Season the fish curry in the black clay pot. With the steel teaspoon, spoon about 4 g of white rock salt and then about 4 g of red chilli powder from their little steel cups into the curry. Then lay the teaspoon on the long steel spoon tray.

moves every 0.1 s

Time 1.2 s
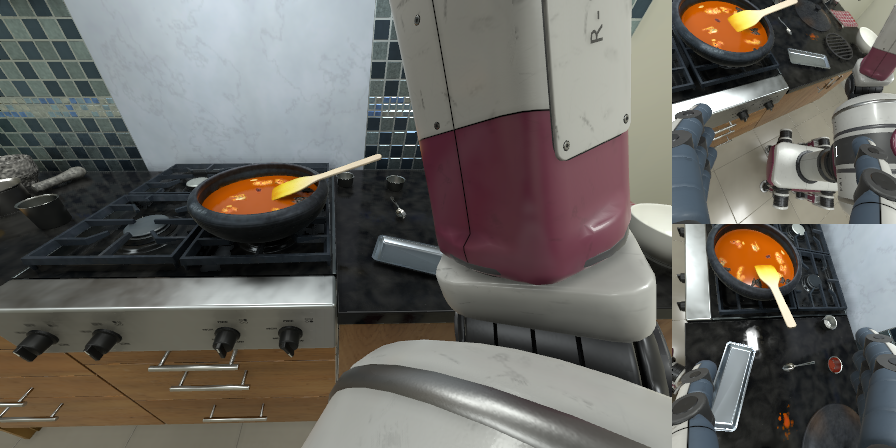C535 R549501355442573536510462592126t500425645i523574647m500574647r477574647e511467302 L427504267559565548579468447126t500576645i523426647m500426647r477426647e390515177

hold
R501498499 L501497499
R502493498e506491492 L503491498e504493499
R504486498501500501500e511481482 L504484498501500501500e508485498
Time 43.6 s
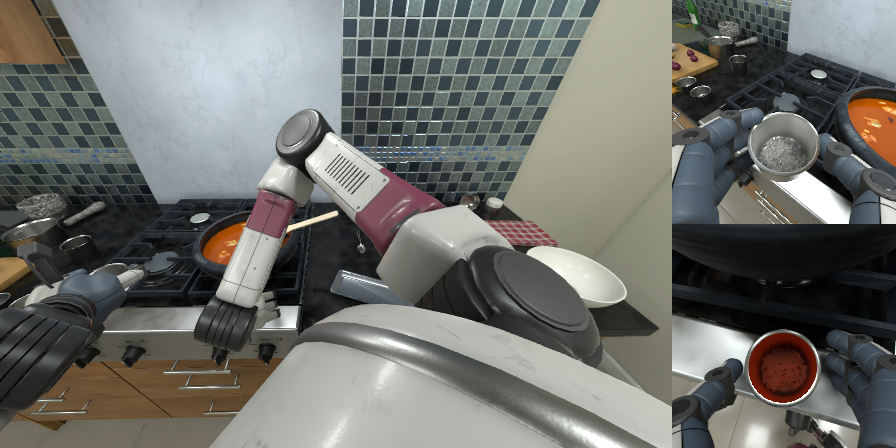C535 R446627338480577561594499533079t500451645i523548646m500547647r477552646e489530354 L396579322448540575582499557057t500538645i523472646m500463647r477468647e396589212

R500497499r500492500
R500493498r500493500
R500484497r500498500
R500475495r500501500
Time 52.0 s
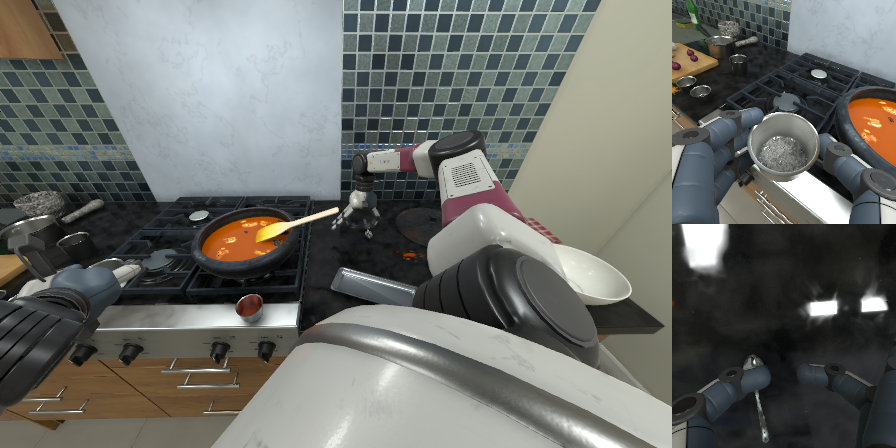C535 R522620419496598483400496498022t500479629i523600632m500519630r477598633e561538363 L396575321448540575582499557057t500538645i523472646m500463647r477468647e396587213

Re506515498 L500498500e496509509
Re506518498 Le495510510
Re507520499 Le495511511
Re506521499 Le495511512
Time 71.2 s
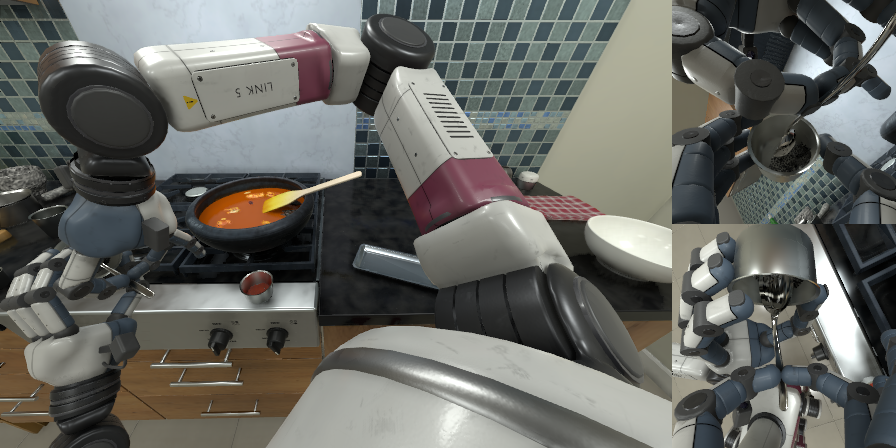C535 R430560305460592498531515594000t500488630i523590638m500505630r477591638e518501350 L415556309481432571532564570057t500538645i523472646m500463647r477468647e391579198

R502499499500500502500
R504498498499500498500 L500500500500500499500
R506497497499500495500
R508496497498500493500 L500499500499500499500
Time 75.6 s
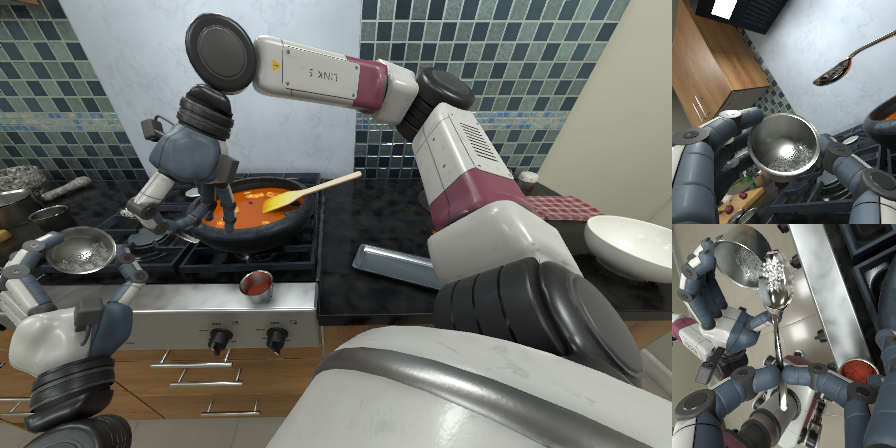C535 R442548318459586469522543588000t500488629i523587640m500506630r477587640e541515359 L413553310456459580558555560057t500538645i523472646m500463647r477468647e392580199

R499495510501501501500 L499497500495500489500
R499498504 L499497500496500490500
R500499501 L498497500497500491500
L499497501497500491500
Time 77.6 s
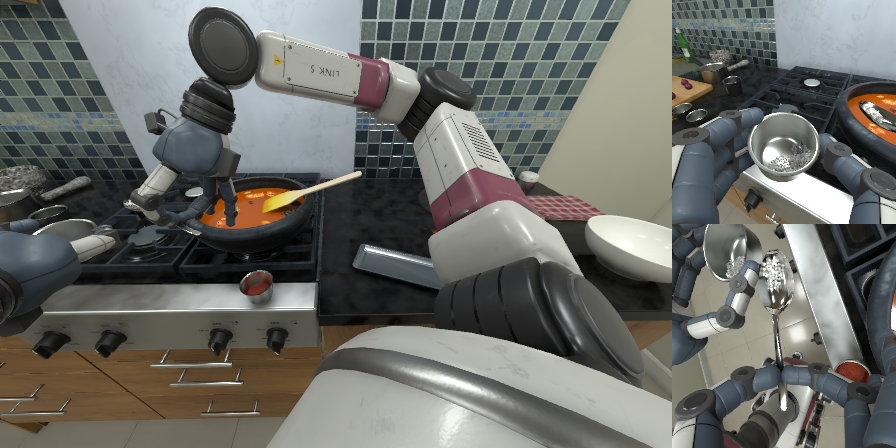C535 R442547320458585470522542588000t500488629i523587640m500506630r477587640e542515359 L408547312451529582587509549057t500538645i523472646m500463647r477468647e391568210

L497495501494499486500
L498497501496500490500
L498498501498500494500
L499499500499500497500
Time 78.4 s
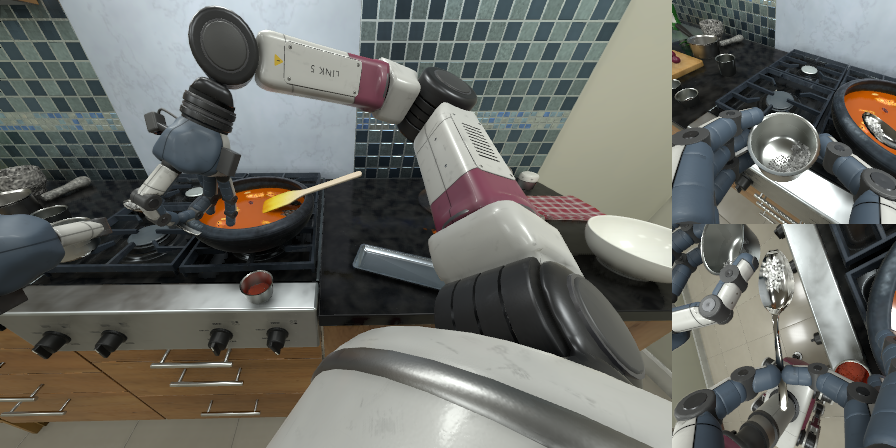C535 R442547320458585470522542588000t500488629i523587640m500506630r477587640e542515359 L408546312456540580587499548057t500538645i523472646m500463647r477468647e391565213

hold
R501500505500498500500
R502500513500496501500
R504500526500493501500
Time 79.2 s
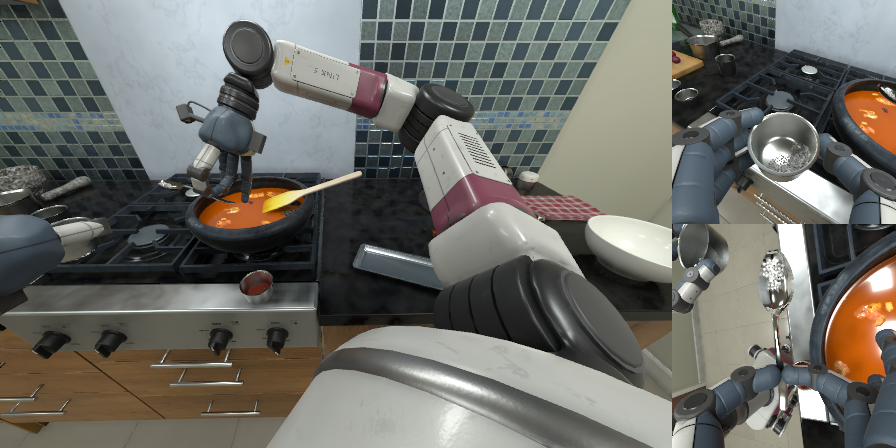C535 R446547343464585461501542591000t500488629i523587640m500506630r477587640e543520361 L408546312456540580587499549057t500538645i523472646m500463647r477468647e391565213

R506502547504486500500
R505503546505486499500
R505505546506487499500
R505507545508488498500i500500501m500498500
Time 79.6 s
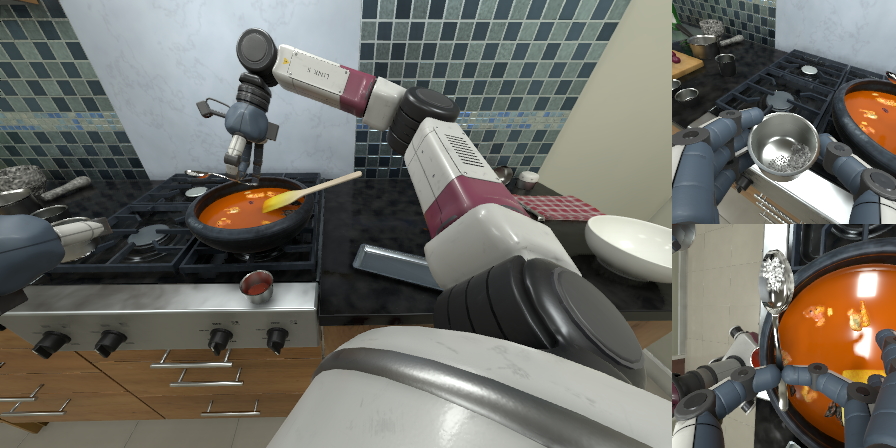C535 R449548363472587460482536592000t500488629i523587640m500506630r477587640e538521361 L408546312456540580587499549057t500538645i523472646m500463647r477468647e391565213

R504507544509488498500 L500500500
R503506541510488498500
R503506537511489497500
R502505527514491497500t500505497m500496499
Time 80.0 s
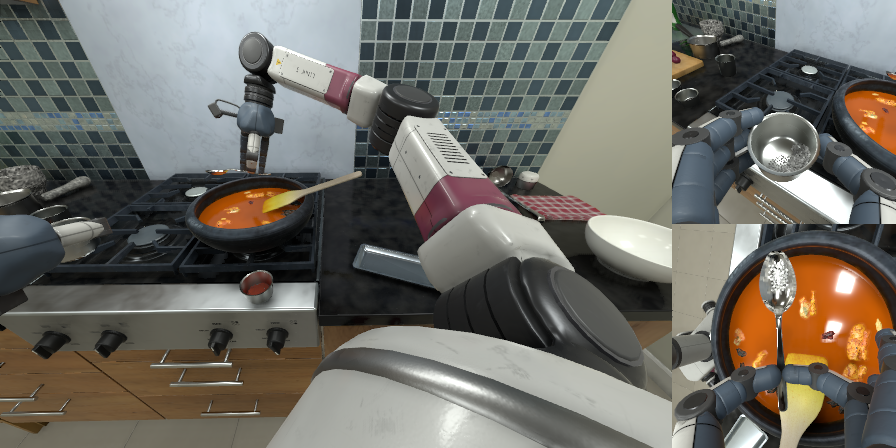C535 R450551379481593469468524592000t500489629i523587641m500506631r477587640e529520360 L408546312456540580587499549057t500538645i523472646m500463647r477468647e391565213

R500503515517493498500
R499502506520495498500
R499502503520496498500m500495497
R498502502520496498500
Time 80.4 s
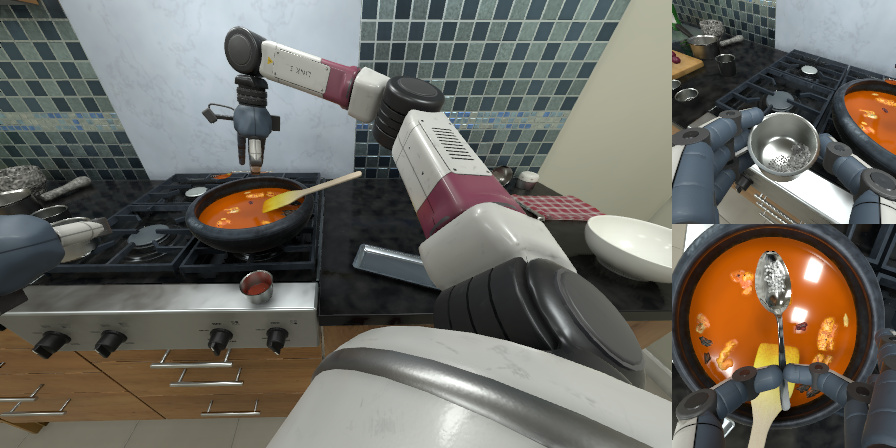C535 R450553383485599494461499592000t500490629i523587641m500507632r477587640e530517360 L408546312456540580587499548057t500538645i523472646m500463647r477468647e391565213

R499502501520496498500
R499501500519497498500
R499501500519497499500
R499500500519497500500
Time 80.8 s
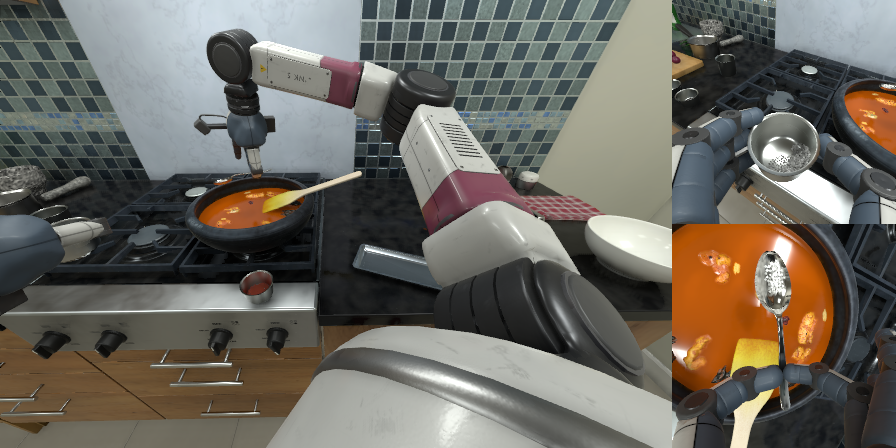C535 R450553384487597522456474586000t500490629i523587641m500507632r477587640e534515359 L408546312456540580587499548057t500538645i523472646m500463647r477468647e391565213

R500499500519497500500
R500497499519497500500t500503498m500494496
R500497498519497501500
R499497497519498502500
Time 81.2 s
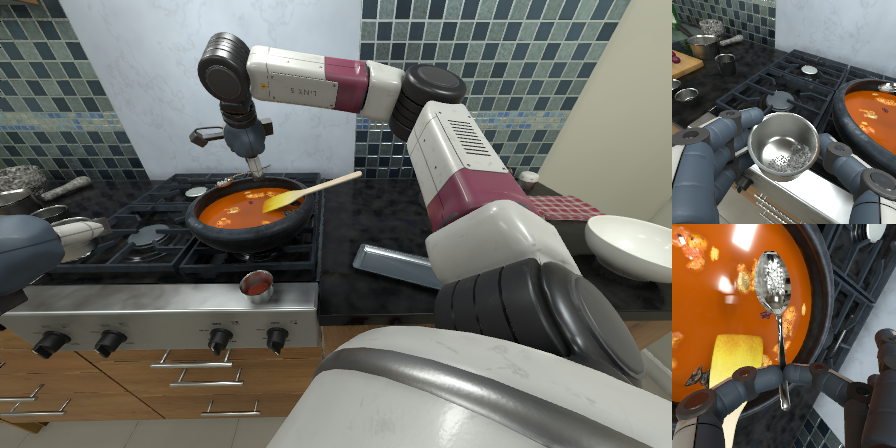C535 R450552384484586548453450573000t500490629i523587641m500507632r477587640e537514359 L408546312456540580587499548057t500538645i523472646m500463647r477468647e391565213

R500497497519498502500
R500496496519499502500
R501496496519500502500
R501497495519501502500
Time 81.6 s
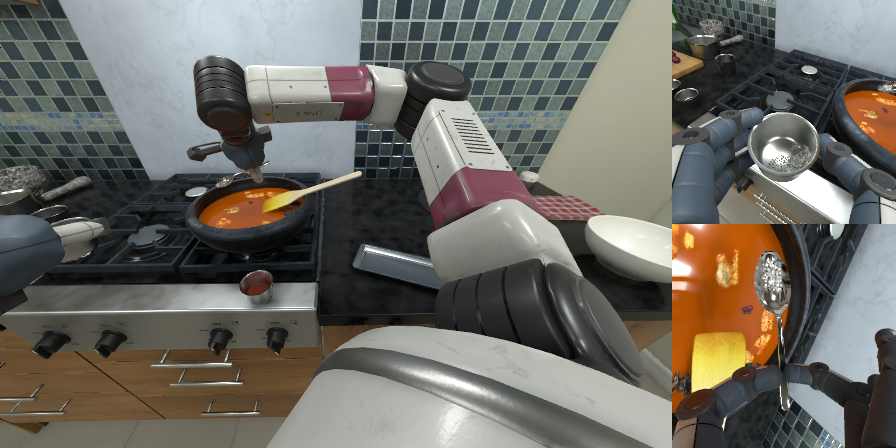C535 R450550383481569570455430556000t500490629i523587641m500507632r477587640e539513358 L408546312456540580587499548057t500538645i523472646m500463647r477468647e391565213

R500497495519501503500m500493495e495500500
R500496494519501503500e493500500
R501496495519502503500e491500500
R501497495518502503500
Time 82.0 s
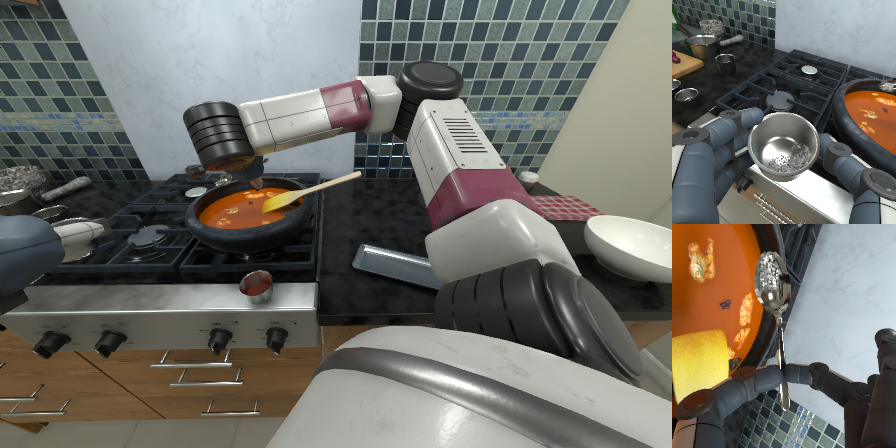C535 R450548381480545587459415535000t500489629i523587641m500507632r477587640e536512358 L408546312456540580587499549057t500538645i523472646m500463647r477468647e391565213

R501498496516502502500
R500498497511501502500
R501499497507501501500t500502499
hold
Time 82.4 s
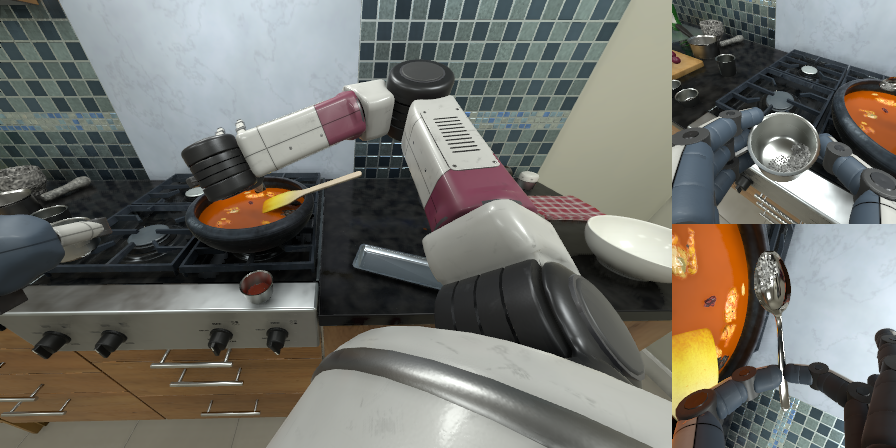C535 R450547380481531593462410522000t500489629i523587641m500507632r477587640e532512358 L408546312456540580587499549057t500538645i523472646m500463647r477468647e391565213

R500500500501500500500
hold
hold
hold
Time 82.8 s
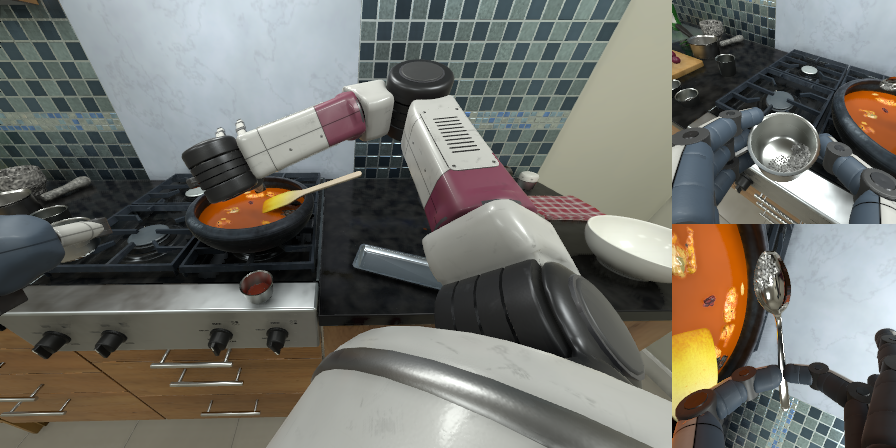C535 R450547380480531593462410522000t500489629i523587641m500507632r477587640e532512358 L408546312456540580587499548057t500538645i523472646m500463647r477468647e391565213

Rm500492494
hold
hold
hold
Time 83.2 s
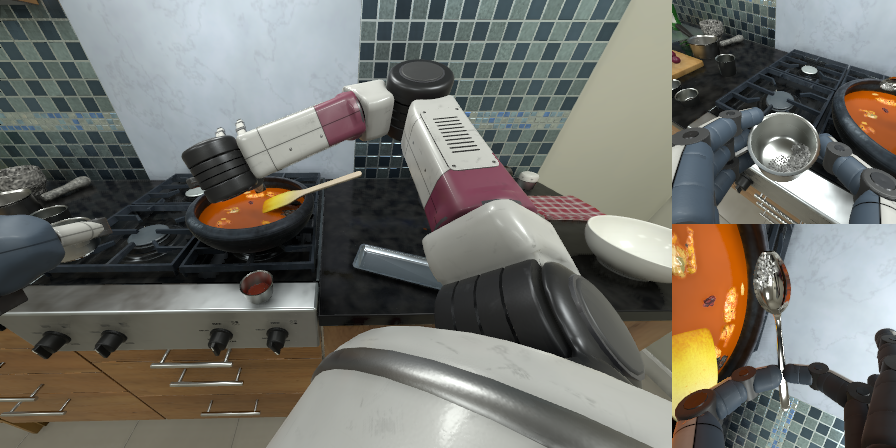C535 R450547380480531593462410522000t500489629i523587641m500507632r477587640e532512358 L408546312456540580587499548057t500538645i523472646m500463647r477468647e391565213

hold
hold
hold
hold
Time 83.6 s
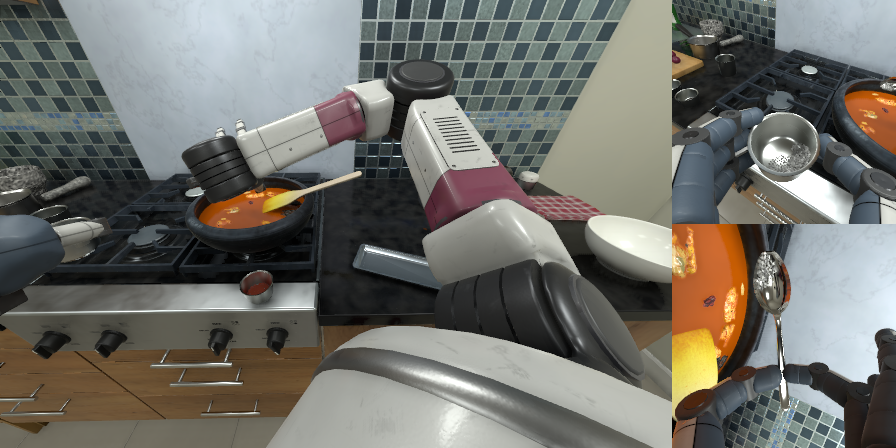C535 R450547380480531593462410522000t500489629i523587641m500507632r477587640e532512358 L408546312456540580587499549057t500538645i523472646m500463647r477468647e391565213

hold
hold
hold
hold
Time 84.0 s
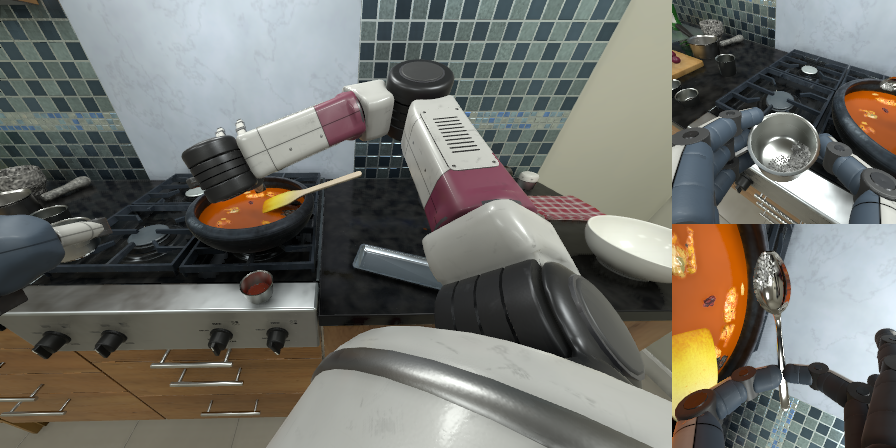C535 R450547380480531593462410522000t500489629i523587641m500507632r477587640e532512358 L408546312456540580587499549057t500538645i523472646m500463647r477468647e391565213

hold
hold
hold
hold
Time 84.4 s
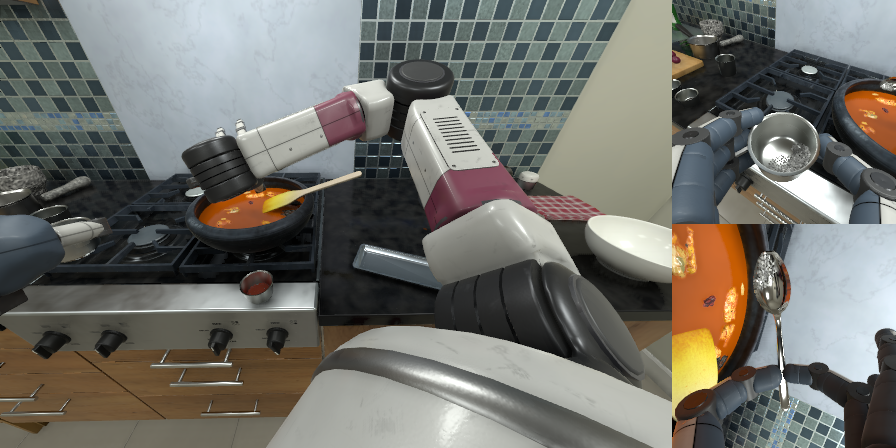C535 R450547380480531593462410522000t500489629i523587641m500507632r477587640e532512358 L408546312456540580587499549057t500538645i523472646m500463647r477468647e391565213

hold
R499499500502500499500
R499498499503499498500
R498497498506497496500
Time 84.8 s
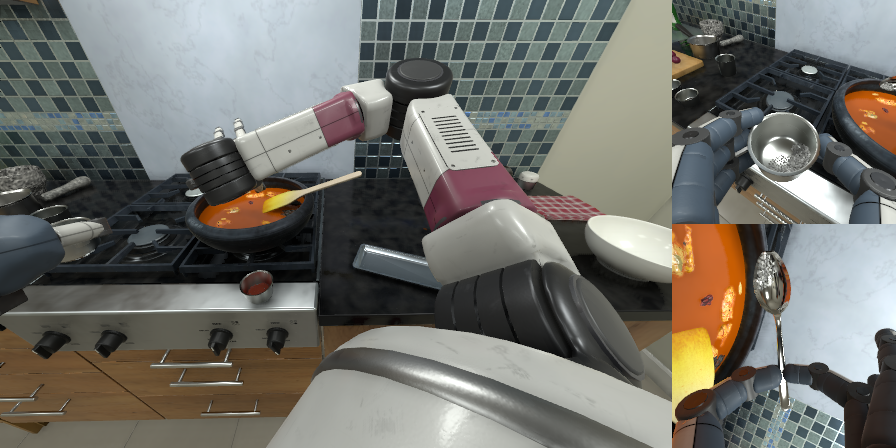C535 R450546380480528594460410518000t500489629i523587641m500507632r477587640e532512358 L408546312456540580587499549057t500538645i523472646m500463647r477468647e391565213

R498496497509496494500
R498495497511496492500
R497494497512495491500
R497494497513494491500
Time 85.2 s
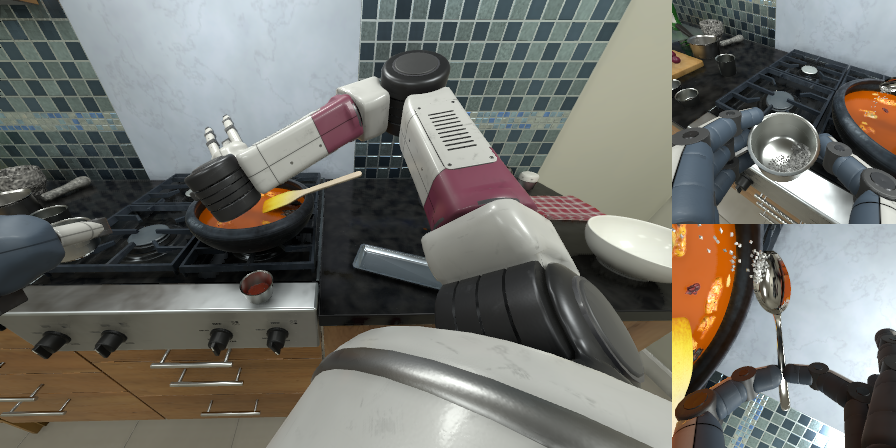C535 R449544378476515596448414500000t500489629i523587641m500507632r477587640e530510357 L408546312456540580587499549057t500538645i523472646m500463647r477468647e391565213

R497494496513494491500e496498498
R497494496513495491500
R497494497513495491500
R497493497513495491500
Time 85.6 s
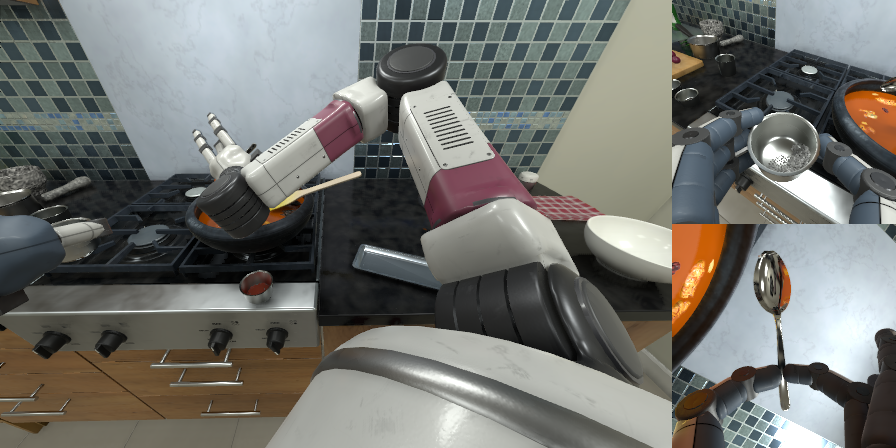C535 R447541377469500595438424480000t500489629i523587641m500507632r477587640e529508356 L407546312456540580587499548057t500538645i523472646m500463647r477468647e391565213

R497493497513495491500
R497494497512495491500
R498495498510495492500
R499496499507497495500
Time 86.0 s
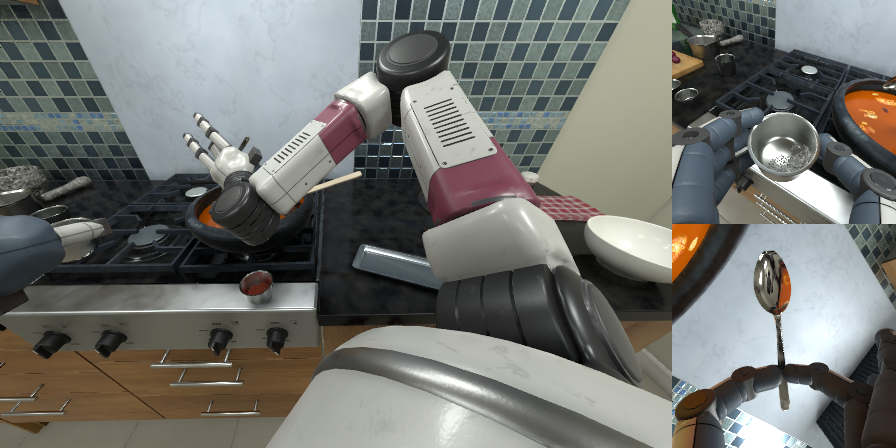C535 R446538376462489592432436464000t500489629i523587641m500507632r477587640e529505354 L407546312456540580587499548057t500538645i523472646m500463647r477468647e391565213

R499498499504498497500
R499499499502499499500
hold
hold
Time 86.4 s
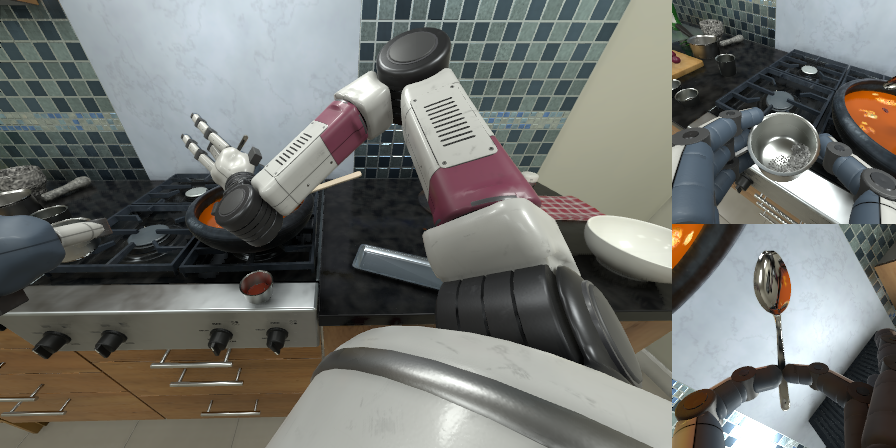C535 R446538376460487591431438461000t500489629i523587641m500507632r477587640e529504354 L407546312456540580587499549057t500538645i523472646m500463647r477468647e391565213

hold
hold
hold
hold
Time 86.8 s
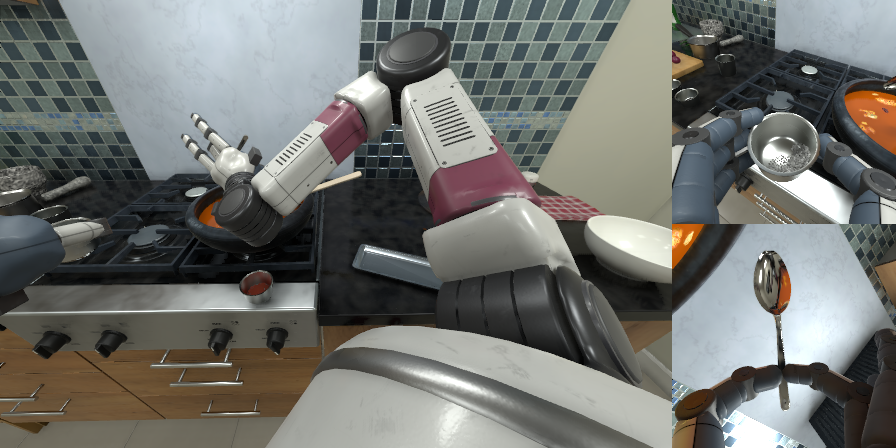C535 R446538376460487591431438461000t500489629i523587641m500507632r477587640e529504354 L408546312456540580587499548057t500538645i523472646m500463647r477468647e391565213

hold
hold
hold
hold
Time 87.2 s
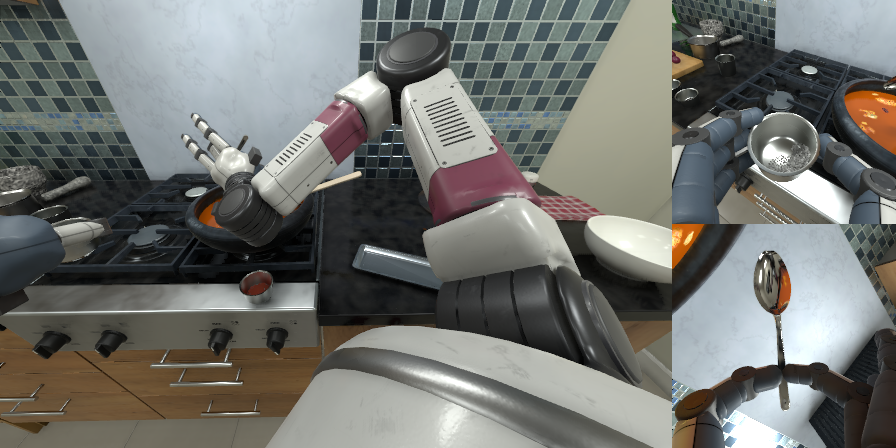C535 R446538376460487591431438461000t500489629i523587641m500507632r477587640e529504354 L408546312456540580587499548057t500538645i523472646m500463647r477468647e391565213

hold
hold
hold
hold
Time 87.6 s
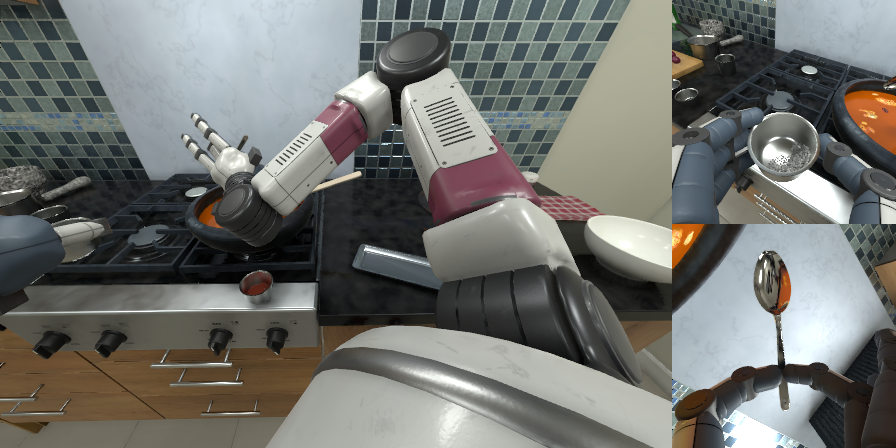C535 R446538376460487591431438461000t500489629i523587641m500507632r477587640e529504354 L408546312456540580587499548057t500538645i523472646m500463647r477468647e391565213

hold
hold
hold
hold
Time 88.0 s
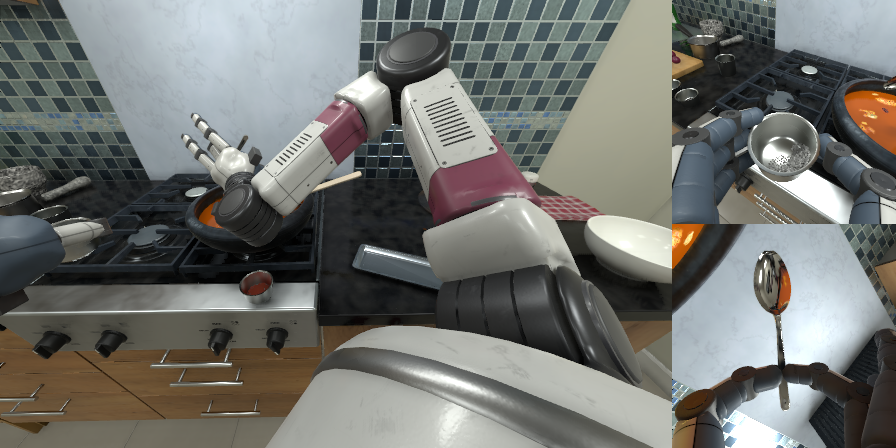C535 R446538376460487591431438461000t500489629i523587641m500507632r477587640e529504354 L408546312456540580587499548057t500538645i523472646m500463647r477468647e391565213

hold
hold
hold
hold
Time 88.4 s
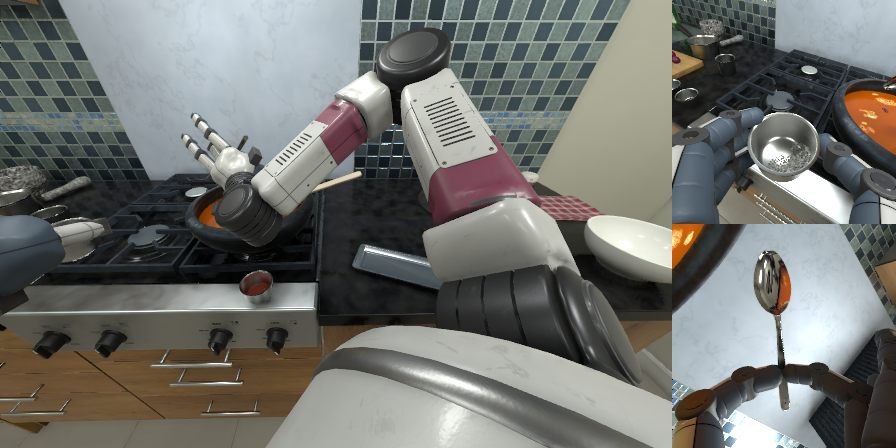C535 R446538376460487591431438461000t500489629i523587641m500507632r477587640e529504354 L408546312456540580587499548057t500538645i523472646m500463647r477468647e391565213

hold
hold
hold
hold
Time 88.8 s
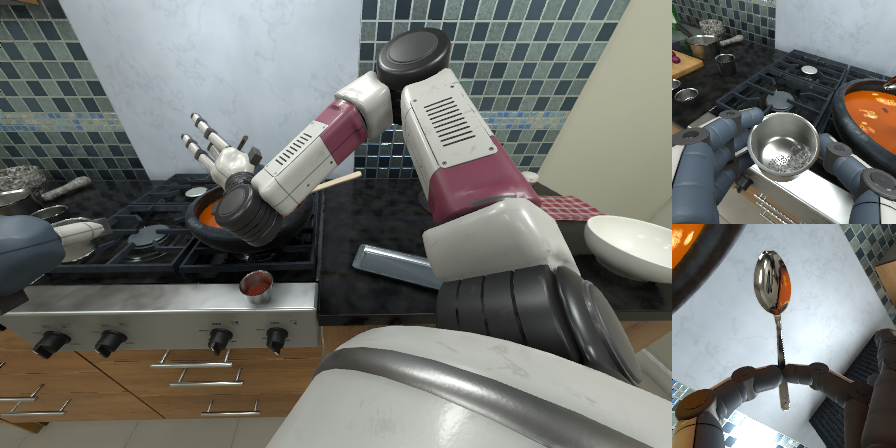C535 R446538376460487591431438461000t500489629i523587641m500507632r477587640e529504354 L408546312456540580587499548057t500538645i523472646m500463647r477468647e391565213

hold
hold
hold
hold
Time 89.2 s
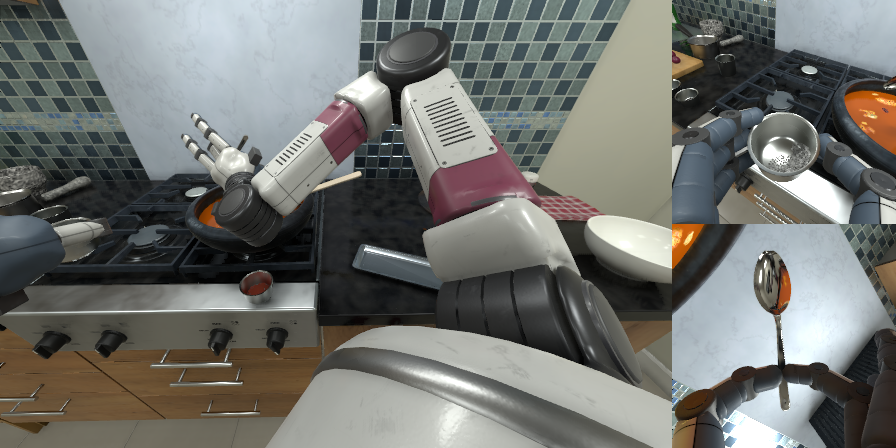C535 R446538376460487591431438461000t500489629i523587641m500507632r477587640e529504354 L408546312456540580587499548057t500538645i523472646m500463647r477468647e391565213

hold
hold
hold
hold
